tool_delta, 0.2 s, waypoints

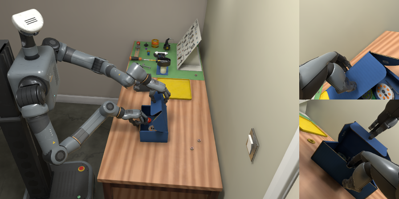R -23 1040 1140, 42 91 3, 90 -42 11, 31, tips 17 23 123, 26 71 125, 6 70 125, -13 39 66. L 79 884 1154, 14 99 8, -99 14 5, 40, tips 17 -18 124, 26 -75 125, 6 -75 125, -13 -40 67. Base. Camera 1893, 2 61 80, 100 -3 0

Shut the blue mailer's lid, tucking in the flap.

R500493517502502501501t500499500i501501500m500500500r500499503 L499496505500500500498t500497500i500501500m500500499r500500500 B500500500
